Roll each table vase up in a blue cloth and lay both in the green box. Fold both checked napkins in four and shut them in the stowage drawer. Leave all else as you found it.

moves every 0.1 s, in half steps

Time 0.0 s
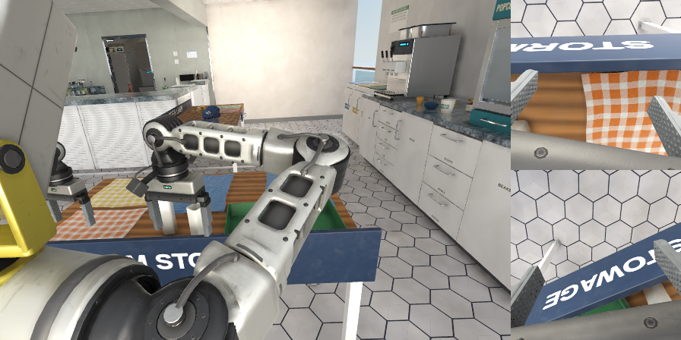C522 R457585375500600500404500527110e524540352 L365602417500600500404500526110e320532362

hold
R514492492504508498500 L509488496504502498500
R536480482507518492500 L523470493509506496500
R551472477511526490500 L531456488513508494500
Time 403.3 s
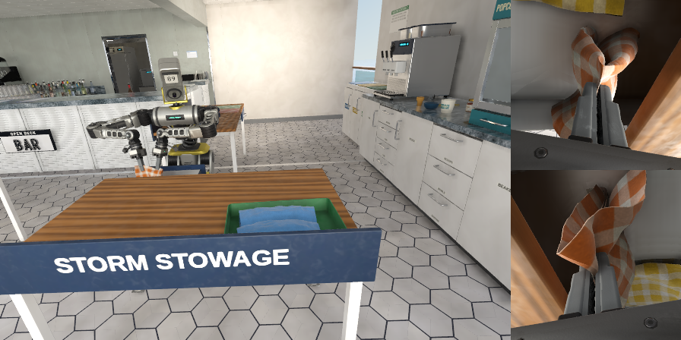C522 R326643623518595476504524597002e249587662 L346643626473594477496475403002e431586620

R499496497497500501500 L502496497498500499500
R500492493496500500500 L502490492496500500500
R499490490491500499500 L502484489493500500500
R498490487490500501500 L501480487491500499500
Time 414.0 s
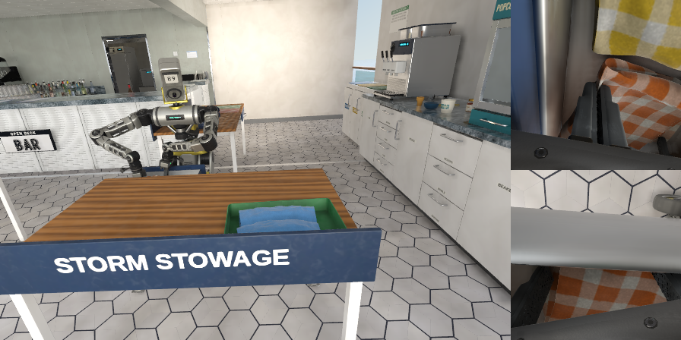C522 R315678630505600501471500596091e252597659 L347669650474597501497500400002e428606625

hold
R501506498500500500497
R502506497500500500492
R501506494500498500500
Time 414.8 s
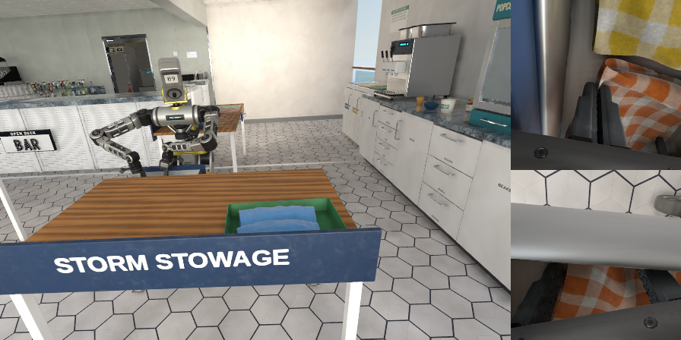C522 R316678628505600502469500595070e253597658 L347669650474597501497500400002e428606625

R501506494500496500494e506496490
R501506494
R501506494500496500495
R500506493
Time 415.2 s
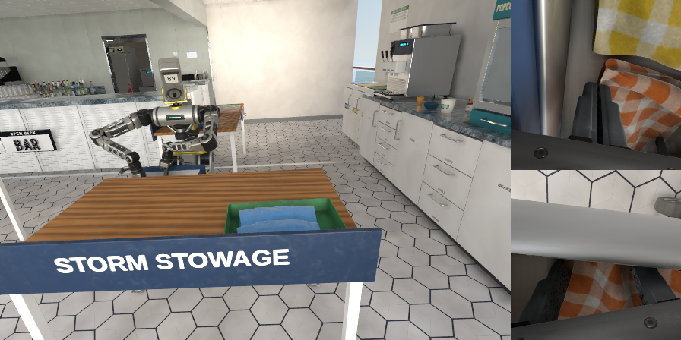C522 R316678627505600502467500594059e254597657 L347669650474597501497500400002e428606625

R499506495500498500500
R499506497
hold
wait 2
R498504499495500497500
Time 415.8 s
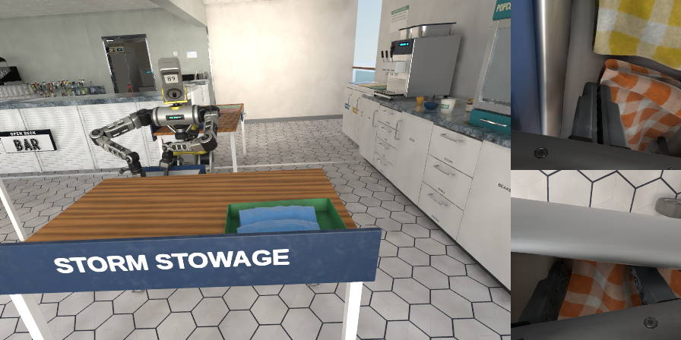C522 R316678626505600502466500594059e254597656 L347669650474597501497500400002e428606625

R498502499489500496500
R498500499487500495500
R500500500489500496500
R500500500492500498500
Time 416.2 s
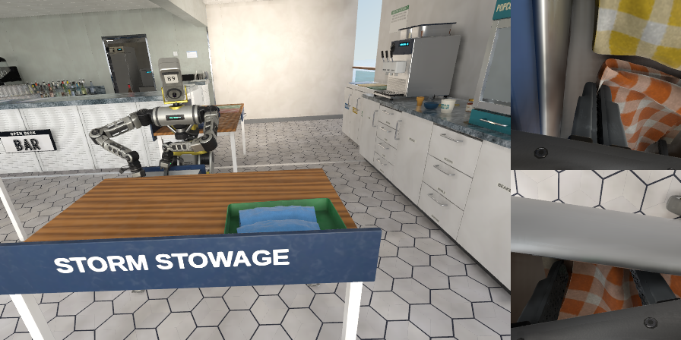C522 R316677626508600494466508594059e252596660 L347669650474597501497500400002e428606625

R500498500
R500490500
R500480500
R503464502500500500500
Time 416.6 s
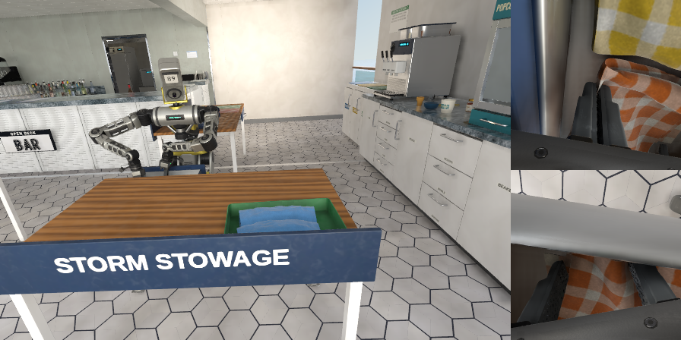C522 R316675626508599492466510594059e251595661 L347669650474597501497500400002e428606625

R507452504503500502506
R507438511506506506500
R506428517507512509517
R506430525508518510500
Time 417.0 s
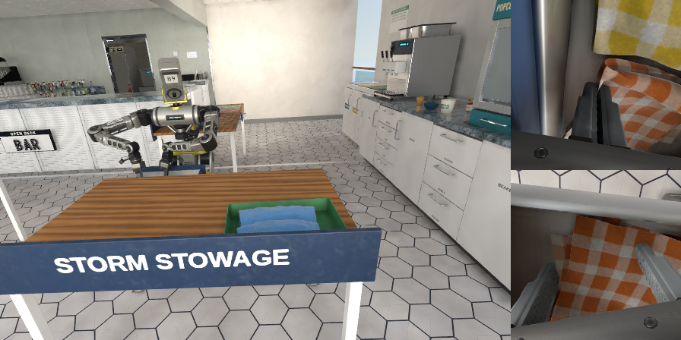C522 R317661628504600495470506595080e250591659 L347669650474597501497500400002e428606625

R509440528509520508500
R507464520507512504500
R503490507503504502500
R500500500
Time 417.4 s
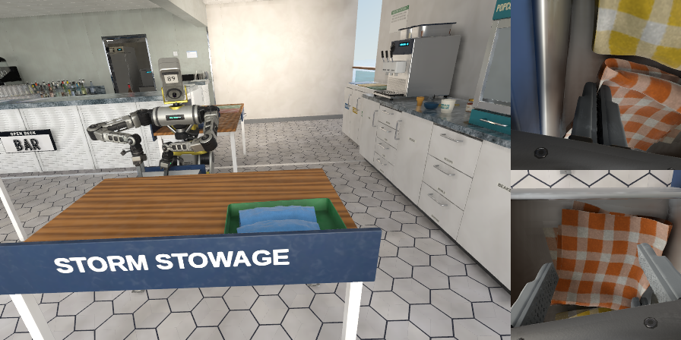C522 R319653632500600500479500598080e251589657 L347669650474597501497500400002e428606625

hold
hold
hold
L500500500500500500516
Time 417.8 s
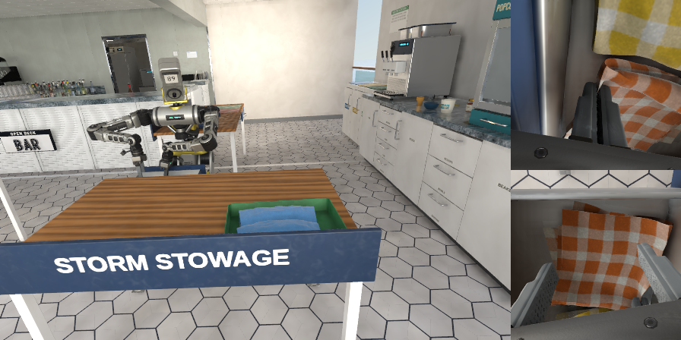C522 R319653632500600500479500598080e251589657 L347669650474597501497500400002e428606625

hold
hold
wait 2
L499500502
L501494503
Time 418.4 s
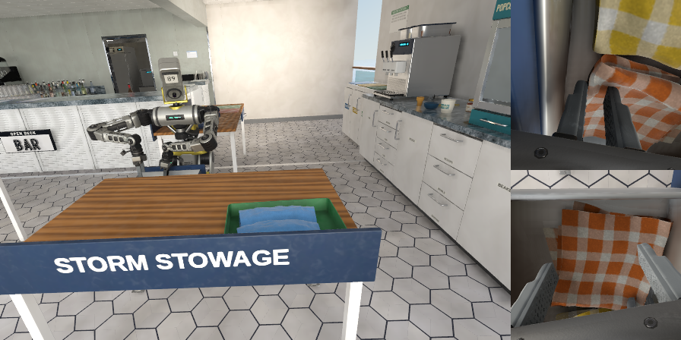C522 R319653632500600500479500598080e251589657 L347669650474597501497500400018e428606625

L501484503
L501474503
L501464503
L504454500500500500506
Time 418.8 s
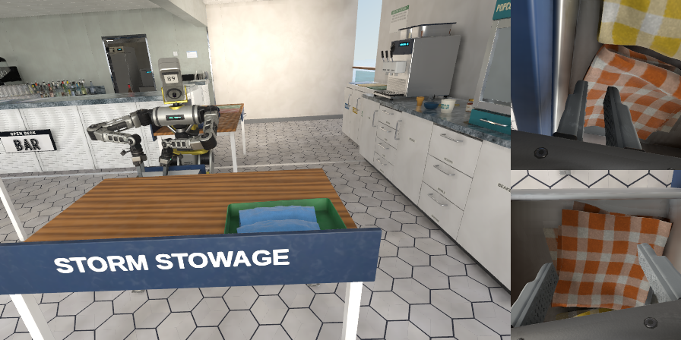C522 R319653632500600500479500598080e251589657 L347662650474597501497500400018e428603624

L509444496
R503492499500502500492 L519442492499500497514
R509478501497504501500 L531442488500502496500
R512466503496506500492 L540444484500502496508
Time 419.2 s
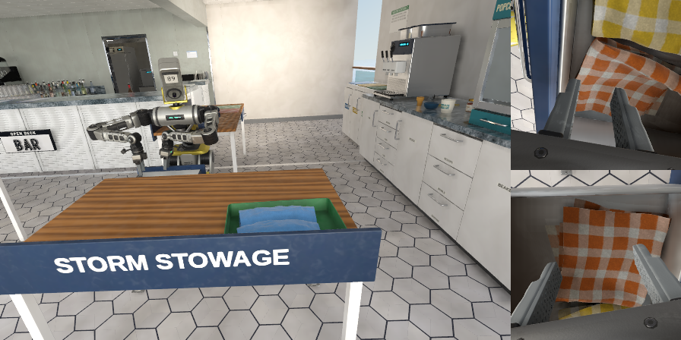C522 R320649632500600499481501598065e252588656 L352649648476597501496500400040e432596622

R512464503497506498500 L544446482500500493500e536456494
R521466501494508499493 L545452480500500493507e537454497
R535472500491510499500e522490467 L548456478500500493500
R546474502491510499492 L553460478501500491507
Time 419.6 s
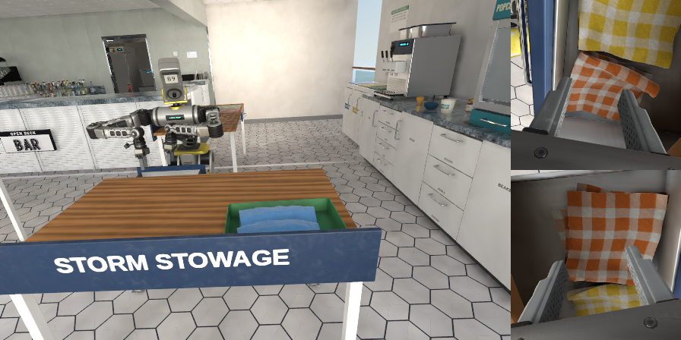C522 R326642633500600493488507599050e254586653 L363639644481598500496500400054e441587621

R547476500491510499500 L556462477501500491500
R547476500491510499493 L558466477500500493505
R547474500491510499500 L559468475500500493500
R547474500492510498492 L560470478500500493505
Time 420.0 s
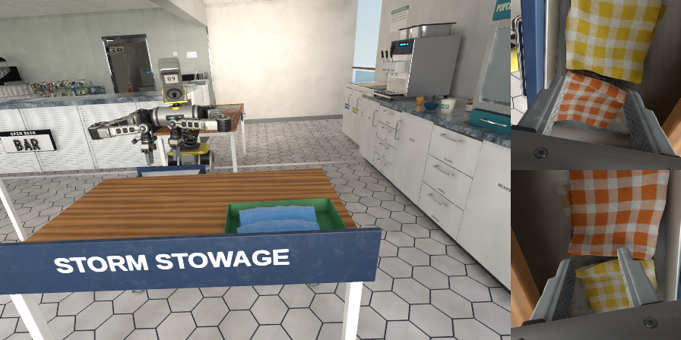C522 R336637633500599486496514599035e263585642 L376631638487599500496500400064e452581624

R547476500492510498500 L560472478500500493500
R537482501493508500500 L561472476500500493503
L562474479
R503498499 L563478480500500496503
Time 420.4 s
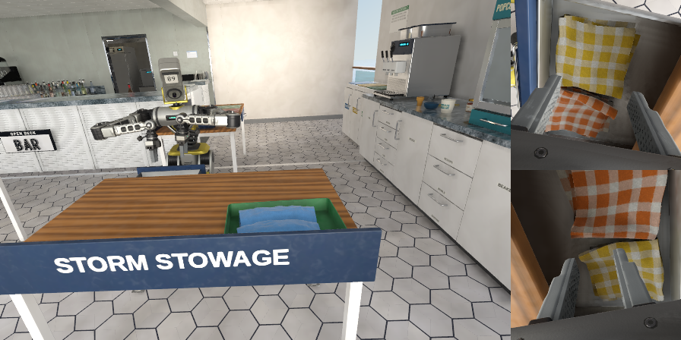C522 R342634633500598482500518598035e271584635 L389625633490600500496500400070e465577631

L564478478500500493500
L550484483
L523494493
hold
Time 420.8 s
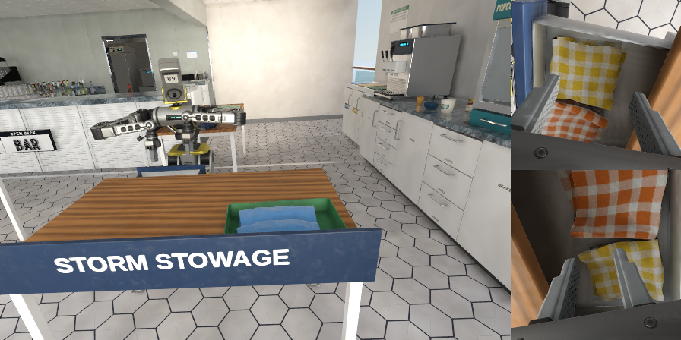C522 R342633633500598482500518598035e271584636 L398622631493600500496500400070e473575637

hold
hold
hold
R510532487510510499500
R521564473520518498500
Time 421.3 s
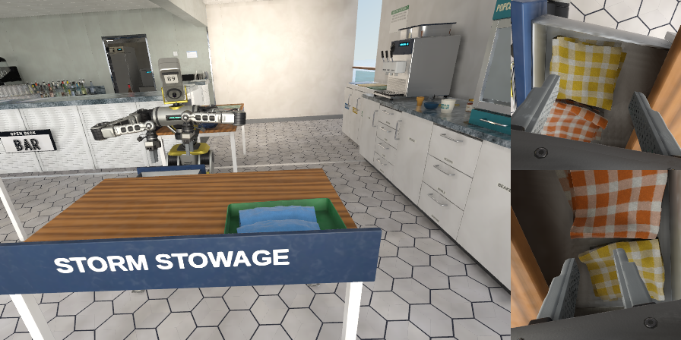C522 R343636632500599485503515599035e271586635 L398622631493600500496500400070e473575636

R524580475523520497500
R521580485520520498500
R518578490513518498500
R515574490504514500500e514532499
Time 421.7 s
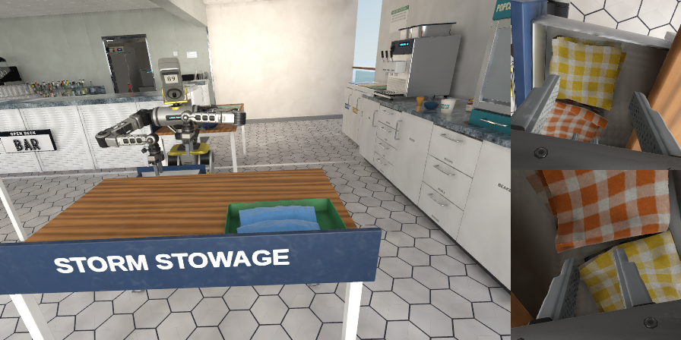C522 R348654627500600500518500598035e276596635 L398622630493600500496500400070e473575636

R510566495500506500500
R507556497
R505548499 L500500500
R505544499
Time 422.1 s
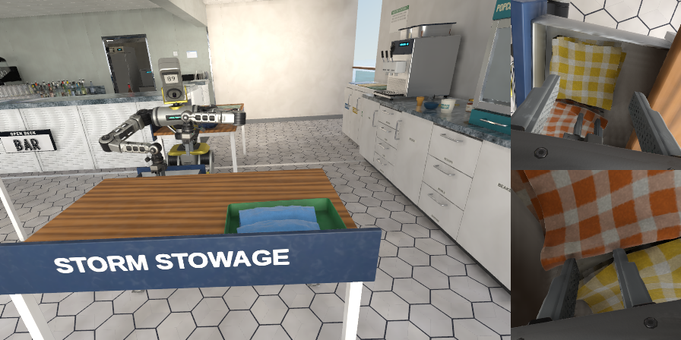C522 R350667626500600500521500598035e279602635 L398622630493600500496500400070e473575636

R504542500
R504536500
R504528500
R503522499
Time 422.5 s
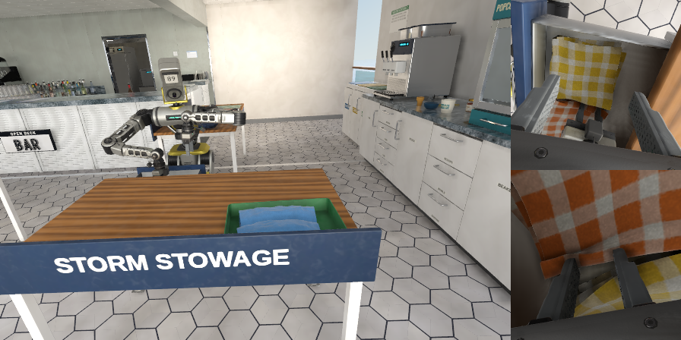C522 R351675626500600500521500598035e280606636 L398622630493600500496500400070e473575636

R500516500
R500508500
hold
hold
R500496500
